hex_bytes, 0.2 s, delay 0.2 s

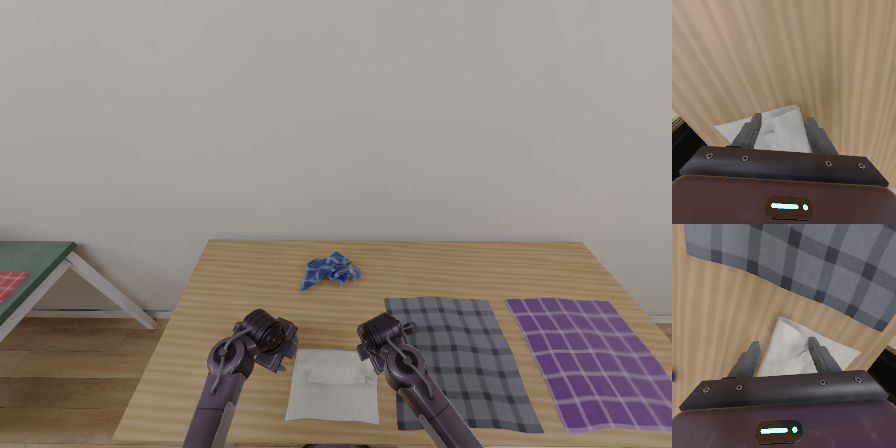R 98 743 235, 1 99 12, 40 10 -91, 69. L -132 741 236, 13 99 9, 39 -13 91, 63. Base. Head 0 45. Camera 1635, 0 71 71, 100 0 0

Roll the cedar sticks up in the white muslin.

7697CF80F7AB7DC8F35628077FB8067FB73E70D669800800800800800
